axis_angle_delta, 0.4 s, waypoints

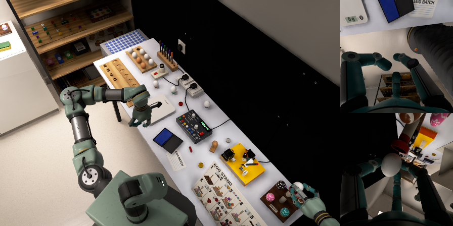R 539 -445 232, 61 67 -42, -74 68 0, 35, tips 0 -43 147, 17 10 151, -10 8 147. L 419 300 267, 0 0 -100, -1 -100 0, 10, tips 0 0 147, 16 -10 109, -16 -10 108. Base. Camera -101 -209 1362, 48 33 -81, 56 -83 0

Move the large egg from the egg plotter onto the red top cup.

right position: 0.1 0.2 0.0; rotation: -0.68 0.69 -0.23 0.1; gripper: 2.0; thumb: 0.0 0.7 -0.1; index: -0.4 -0.5 -0.2; middle: 0.4 -0.5 -0.3
left position: 0.0 0.0 0.0; rotation: 0.44 0.34 0.83 0.4; gripper: 0.9; thumb: 0.0 0.0 0.0; index: 0.0 0.0 0.0; middle: 0.0 0.0 0.0
base: 0.0 -0.1 0.0
